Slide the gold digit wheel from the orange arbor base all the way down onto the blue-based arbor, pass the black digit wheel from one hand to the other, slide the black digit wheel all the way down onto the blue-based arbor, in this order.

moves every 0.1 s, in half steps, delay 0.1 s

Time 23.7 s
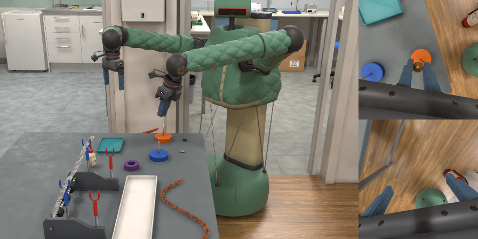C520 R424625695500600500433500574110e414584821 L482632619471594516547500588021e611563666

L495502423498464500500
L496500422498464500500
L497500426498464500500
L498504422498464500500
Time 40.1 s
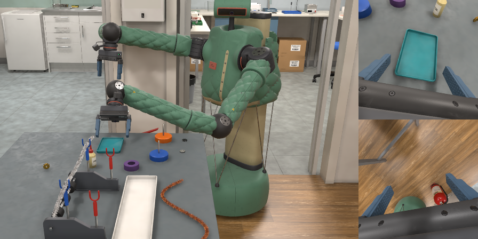C520 R414622725493599485413501550110e401586858 L433655619500564424400500500110e548665684

L499518504
L502510502
hold
hold
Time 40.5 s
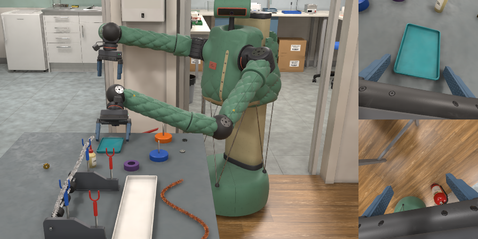C520 R414622725493599485413501550110e401586858 L433659619500564423400500500110e549666684

L500494502500500500460
L500496502500500500460
L499496504500500500460
L501496504500500500490
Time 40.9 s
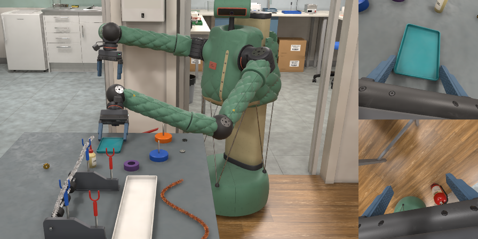C520 R414622725493599485413501550110e401586858 L433658619500565424400500500089e549666684

L501496504500500500490
L502496502500500500490
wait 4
L500490502
L500484502
L500480502
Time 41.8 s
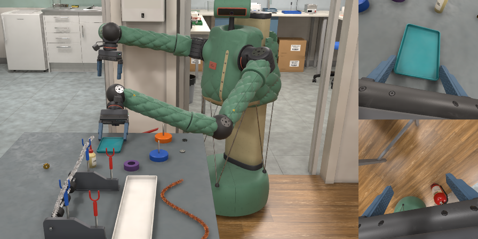C520 R414622725493599485413501550110e401586858 L433657619500565424400500500089e549665684

L499484504498500502500
L499488504
L499492504
hold
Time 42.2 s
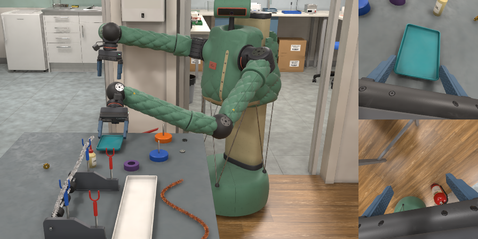C520 R414622725493599485413501550110e401586858 L433656619500564423400500500089e548665684

hold
hold
L500478502
L500460500498502498500
L495448497494510491500
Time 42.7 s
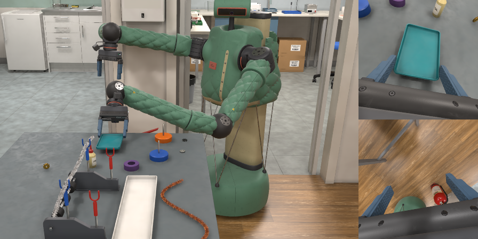C520 R414622725493599485413501550110e401586858 L432652619500564423400500500089e548663684

L489444492487520485500
L482444486478530477500
L477446483471540472500e513462476
L472444480468544467500e520458473
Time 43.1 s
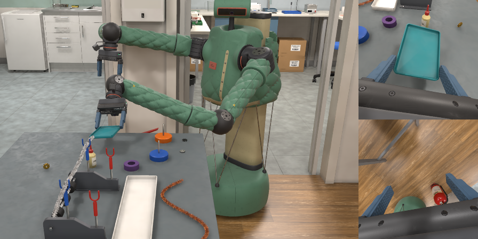C520 R414622725493599485413502550110e401586858 L429642615493553416403517519089e550656679

L470444479468546467500
L469446481470548467500
L469444483468548465500
L471448484468546465500
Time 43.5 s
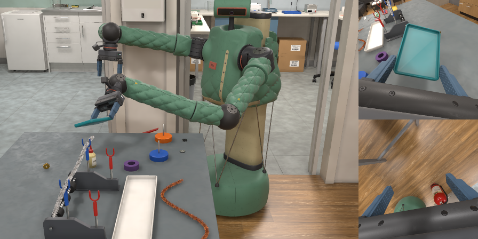C520 R414622725493599485413501550110e401586858 L422631611475538411422547542089e556647673

L473454484469542463500
L478470487469534455500e509458486
L482482488467526450500
L486490489468522448500
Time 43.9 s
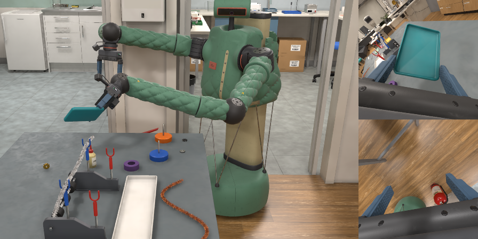C520 R414622725493599485413501550110e401586858 L417626607463528411454577544089e560638669

L488492489468520446500
L488492489468520446500
L486492491468520446500
L486492491468520448500e488462500
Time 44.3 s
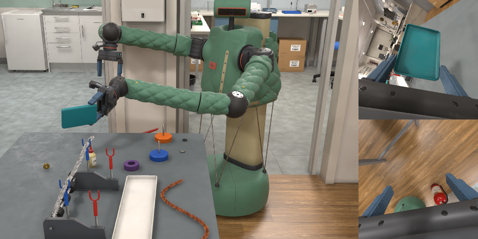C520 R414622725493599485413501550110e401586858 L415625604460523411494596527089e561631667

L485494493468520448500
L486492489468520448500
L486492491468520448500
L486494491468520446500
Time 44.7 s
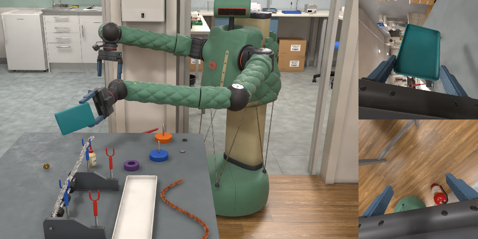C520 R414622725493599485413501550110e401586858 L411625601455518413534594502089e562622666

L488494491468520446500
L488496489468520446500e478464506
L484496487468518448500
L477500473463518451500
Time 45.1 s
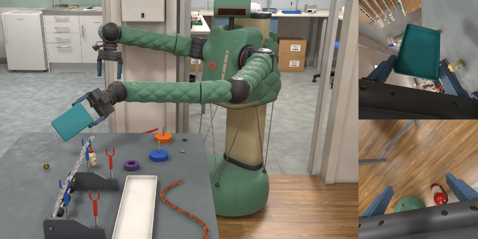C520 R414622725493599485413501550110e401586858 L408625598450517415565572475089e561613666

L472508459461520453500
L468514446460518457500
L463516441457518460500
L465516442461516463500
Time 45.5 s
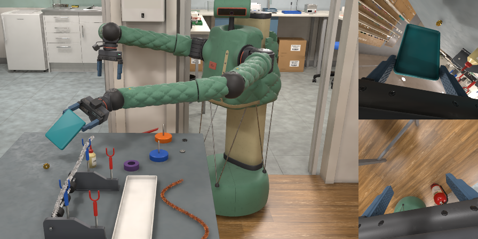C520 R414622725493599485413501550110e401586858 L401629586443510419578536449089e554610669

L469514451464514468500
L474510460469512473500
L482510470476510479500
L488504479483506484500
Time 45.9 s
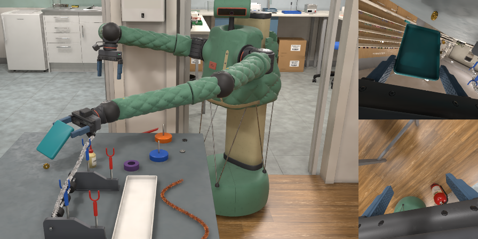C520 R414622725493599485413501550110e401586858 L395632576437504422578507437089e545612675

L492500490490504490500
L496496497495502495500
hold
L499496504
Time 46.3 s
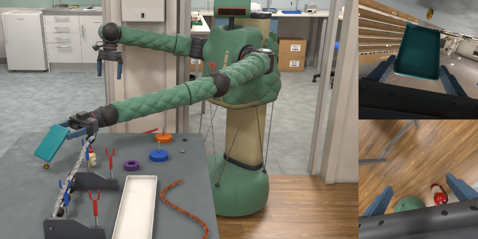C520 R414622725493599485413501550110e401586858 L394633574436504423577500436089e542612676

hold
hold
hold
L498502502
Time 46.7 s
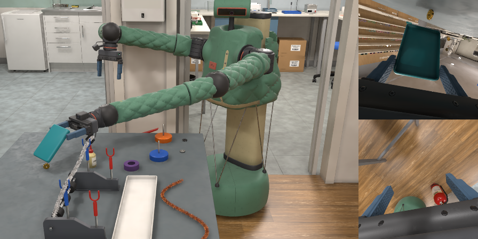C520 R414622725493599485413501550110e401586858 L394633574436504423577500436089e541612676

L495510497500500502500
L494518499
L500520500
L501520504
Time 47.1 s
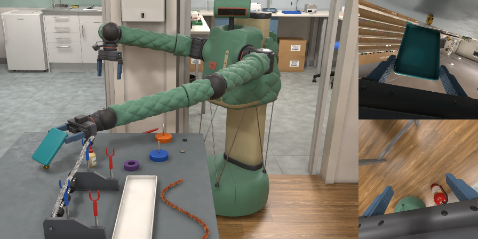C520 R414622725493599485413501550110e401586858 L393637573436504423577500436089e538616679

L505516507
L510510512500502498500
L516500513503502495500
L520492514505502495500
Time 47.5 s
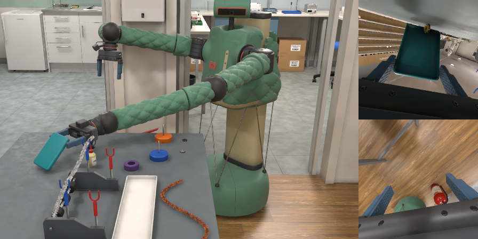C520 R414622725493599485413502550110e401586858 L394641574435505424576500435089e541617677

L519490516507502495500e502486500
L519490516507502495500e500486500
L519488518505502495500e502492498
L521494517506502493500
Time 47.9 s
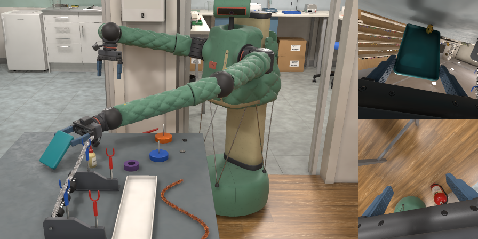C520 R414622725493599485413502550110e401586858 L398639577435511425575500434089e548610673

L521494517505502495500
L519492518505502495500
L521492517505502495500
L523492519505504495500
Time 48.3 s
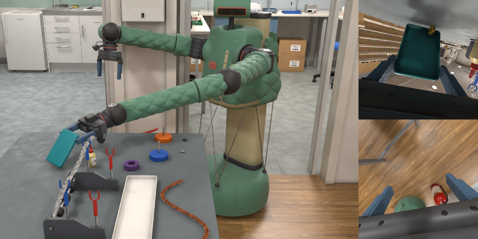C520 R414622725493599485413502550110e401586858 L402639579434516427574500433089e554606669

L526494522506504493500
L526492522506502493500
L526494522505502495500
L528494522505504495500
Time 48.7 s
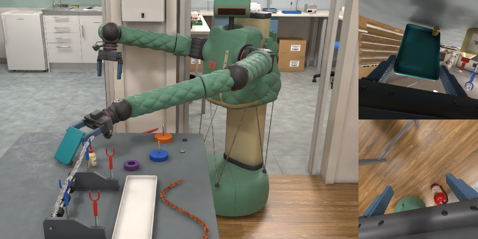C520 R414622725493599485413502550110e401586858 L408638583434522429573500432089e562601666

L526492524507504495500
L526494522507502495500
L524494521505502495500
L525494519503502495500
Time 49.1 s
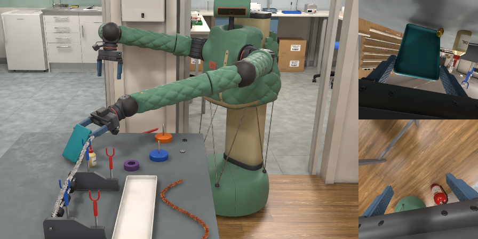C520 R414622725493599485413502550110e401586858 L413638587433527431572500430089e569596664

L521494519503502495500
L514494513503502496500
hold
hold
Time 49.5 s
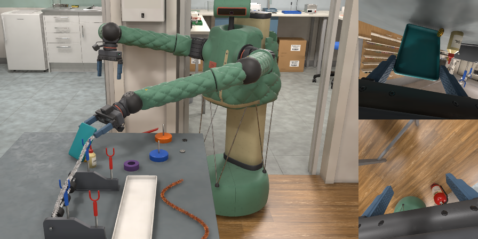C520 R414622725493599485413502550110e401586858 L416638589433531433571500429089e573593664

hold
L501496504
hold
hold
